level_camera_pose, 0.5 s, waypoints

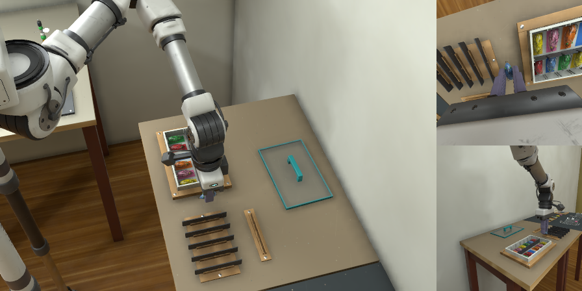R -20 1025 732, 0 100 0, -26 0 97, 16. Base. Camera 1071, 0 76 65, 100 0 0
R495756433500600500474500597016 B500500500

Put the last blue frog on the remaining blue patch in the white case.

R491751441500600500539500592014
